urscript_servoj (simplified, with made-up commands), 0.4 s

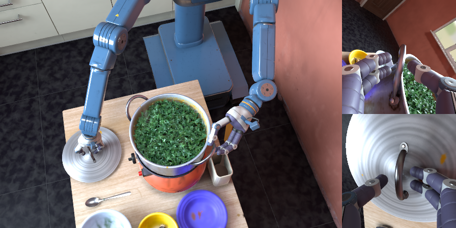R joints 95 38 46 -22 -37 -123, 564 -635 43, 6 -27 -96, -19 94 -28, 33, tips 0 -26 146, 12 25 146, -12 25 146. L joints 108 -21 38 106 -40 29, 801 -177 400, 53 -83 -19, -46 -47 76, 24, tips 0 22 145, 12 -19 147, -12 -19 147. Torso joints 513. Camera 1133 -375 1381, -44 8 -90, 24 97 -3
right: servoj([1.6592, 0.6591, 0.7994, -0.3775, -0.6416, -2.1475])
right: rq_move(187)
right: set_thumb([0.000, -0.026, 0.146])
right: set_index([0.012, 0.025, 0.146])
right: set_middle([-0.012, 0.025, 0.146])
left: servoj([1.8933, -0.3604, 0.6685, 1.8485, -0.6934, 0.5109])
left: rq_move(207)
left: set_thumb([0.000, 0.022, 0.145])
left: set_index([0.012, -0.019, 0.147])
left: set_middle([-0.012, -0.019, 0.147])
set_torso([0.513])

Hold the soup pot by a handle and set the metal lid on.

right: servoj([1.6579, 0.6594, 0.7987, -0.3773, -0.6408, -2.1470])
right: rq_move(200)
right: set_thumb([0.000, -0.020, 0.146])
right: set_index([0.012, 0.021, 0.147])
right: set_middle([-0.012, 0.021, 0.147])
left: servoj([1.8958, -0.3611, 0.6710, 1.8503, -0.6932, 0.5101])
left: rq_move(219)
left: set_thumb([0.000, 0.017, 0.145])
left: set_index([0.012, -0.015, 0.147])
left: set_middle([-0.012, -0.015, 0.147])
